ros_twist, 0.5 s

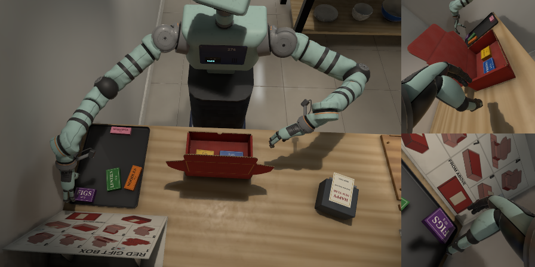R 653 -529 967, 0 -21 -98, 100 1 0, 81, tips 13 -8 104, 18 86 105, 3 86 105. L 451 221 1013, 6 -13 -99, -42 90 -14, 40, tips 13 -13 105, 18 -65 105, 4 -66 105. Base. Camera 870 -21 1924, -43 -5 -90, -6 100 -3

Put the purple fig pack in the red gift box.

right_twist: {linear: {x: 0.012, y: 0.003, z: -0.113}, angular: {x: 0.13, y: -0.01, z: -0.10}}
right_gripper: {position: 0.064}
right_thumb: {thumb_x: 0.000, thumb_y: 0.013, thumb_z: 0.001}
right_index: {index_x: 0.000, index_y: -0.012, index_z: 0.001}
right_middle: {middle_x: 0.000, middle_y: -0.012, middle_z: 0.000}
left_twist: {linear: {x: 0.001, y: -0.001, z: 0.000}, angular: {x: 0.00, y: 0.00, z: 0.00}}
left_gripper: {position: 0.040}
left_thumb: {thumb_x: 0.000, thumb_y: 0.000, thumb_z: 0.000}
left_index: {index_x: 0.000, index_y: 0.000, index_z: 0.000}
left_middle: {middle_x: 0.000, middle_y: 0.000, middle_z: 0.000}
cmd_vel: {linear: {x: 0.000, y: 0.000}, angular: {z: 0.000}}
